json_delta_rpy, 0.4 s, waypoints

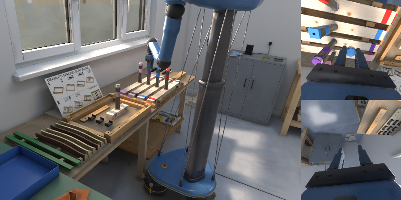R 386 -473 402, 44 -38 -81, 65 76 0, 44. L 478 105 226, 2 0 -100, -49 87 -1, 28. Base. Camera -1101 1129 790, 76 -51 -41, -53 -85 7

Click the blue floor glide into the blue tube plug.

{"right": {"position": {"x": 0.2, "y": -0.2, "z": -0.1}}, "left": {"position": {"x": 20.7, "y": -83.6, "z": 31.4}, "rotation": {"roll": 0.7, "pitch": 0.0, "yaw": -35.2}, "grip": 0.00}, "base": {"forward": -0.1, "left": 0.1, "turn_left": 0.0}}
